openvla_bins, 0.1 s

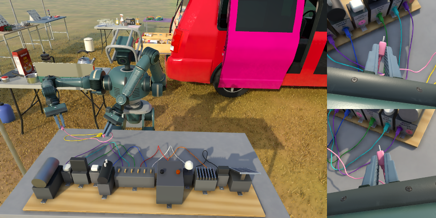R -573 96 1113, 37 93 -6, -81 29 -50, 12. L -321 137 1105, -44 90 -3, -76 -36 54, 12. Base. Camera 894, 2 -85 -52

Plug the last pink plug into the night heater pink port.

125 134 127 127 134 132 0 126 133 128 128 121 124 0 128 128 128
